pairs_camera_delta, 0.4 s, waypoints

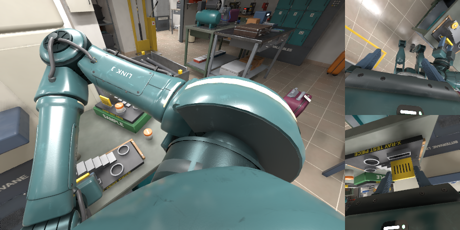R -257 195 351, -45 12 88, -77 43 -46, 59. L -325 213 31, 0 73 69, 42 -62 66, 110. Base. Head -65 43. Camera 472, 0 -73 -69

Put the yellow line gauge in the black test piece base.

R: position x=+1 y=+13 z=+15 rotation rx=+1.0 ry=-0.3 rz=+0.3 grip=-9 | L: position x=+0 y=+0 z=+0 | base forward=+0 left=+0 turn_left=+0.0
